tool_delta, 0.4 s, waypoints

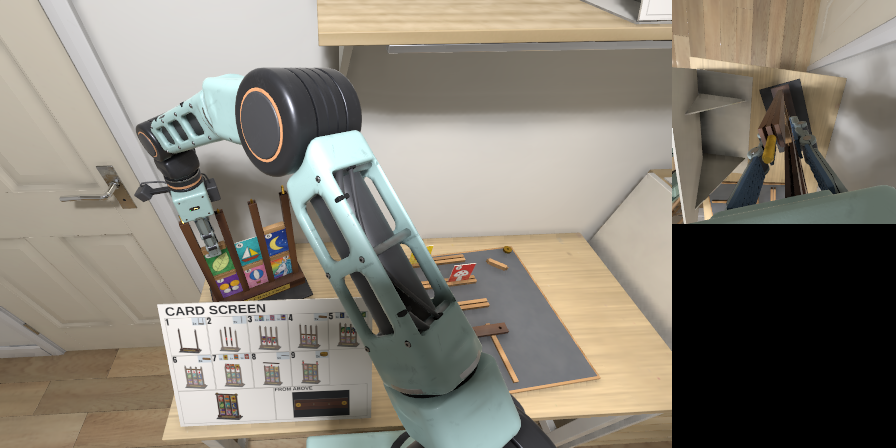R -286 572 488, 0 100 1, -43 0 90, 24. Base. Camera 829, 0 72 69, 100 0 0

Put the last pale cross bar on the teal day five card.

R498482472500500500500 B500500500
